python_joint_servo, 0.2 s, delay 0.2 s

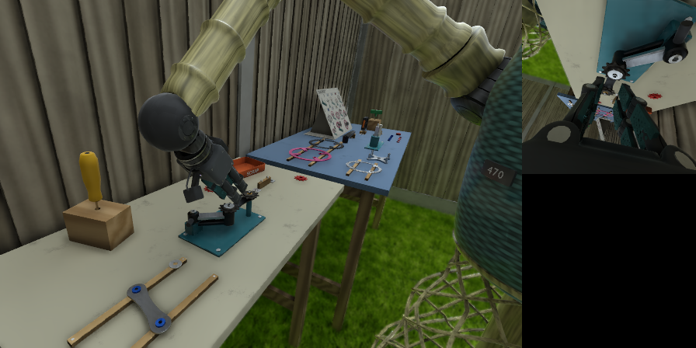R joints 124 7 35 98 -51 -87 -2, 660 -121 113, -36 -58 -73, 85 -52 0, 27. Torso joints 593. Camera 609 415 369, -2 -93 -38, -100 0 6
arm.servo_j([2.162, 0.117, 0.605, 1.704, -0.886, -1.525, -0.043])
arm.gripper.move(0.027)
torso.move(0.593)

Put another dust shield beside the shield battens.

arm.servo_j([2.148, 0.112, 0.597, 1.701, -0.890, -1.510, -0.038])
